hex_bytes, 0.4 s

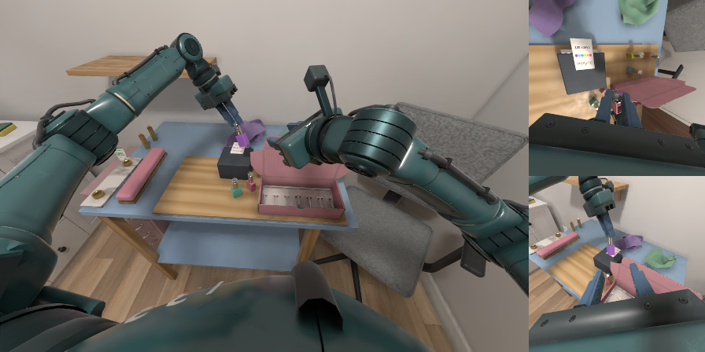R 39 210 338, -40 44 80, 79 -28 55, 46. L -91 279 529, 48 88 -1, 83 -45 -32, 17. Base. Camera 512, 0 70 71, 100 0 0

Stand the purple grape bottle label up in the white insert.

9317009E54F17AD60B9606979896AD6B5799483EF8800800800
